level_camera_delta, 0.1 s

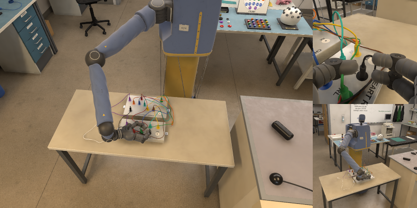R -64 1160 747, 87 34 36, 39 0 -92, 20, tips 0 -22 159, 15 20 160, -15 22 161. Base. Camera 1249, 0 77 64, 100 0 0

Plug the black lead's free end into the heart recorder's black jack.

R505454503491496498497t500501500i500499501m500497499
